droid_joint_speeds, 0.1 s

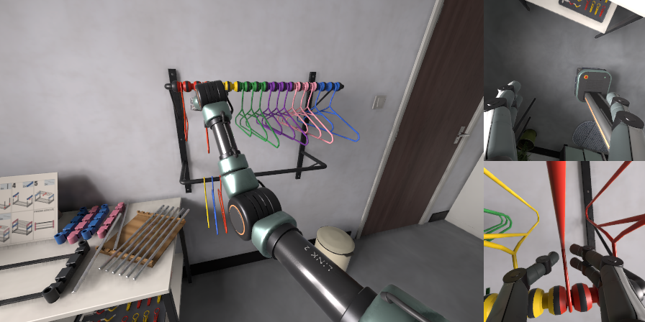R joints 83 -1 61 -16 -67 -77, 827 -279 570, 95 -24 -20, 25 97 6, 16, tips 0 -17 145, 12 16 147, -12 16 147. L joints 17 123 119 -53 90 -66, 349 400 353, 0 0 -100, 0 -100 0, 126, tips 0 75 145, 12 -74 147, -12 -74 147. Torso joints 595. Base. Head -30 23. Camera 134 -45 642, 80 -46 -39, -50 -87 0

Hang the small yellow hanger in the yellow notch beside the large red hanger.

[-0.07, -0.02, 0.22, -0.01, -0.15, -0.04, 0.87, 0.000, 0.000, 0.000, 0.000, 0.000, 0.000, 0.000, 0.000, 0.000, 0.00, 0.00, 0.00, 0.00, 0.00, 0.00, 0.00, 0.000, 0.000, 0.000, 0.000, 0.000, 0.000, 0.000, 0.000, 0.000, 0.000, 0.000, 0.000, 0.00, 0.00, 0.00]
